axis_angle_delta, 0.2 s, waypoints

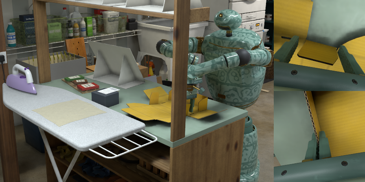R 485 40 873, 2 17 -99, 100 -6 1, 3. L 673 141 858, 8 -1 -100, 100 -3 8, 84. Base. Camera 2170 1444 1614, -63 -71 -31, -75 66 0

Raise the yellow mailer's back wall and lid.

right position: 0.0 0.0 0.0; rotation: -0.36 0.76 -0.54 0.5; gripper: 0.0
left position: -2.3 0.1 2.7; rotation: 0.47 0.41 0.78 0.7
base: 0.0 0.0 0.0
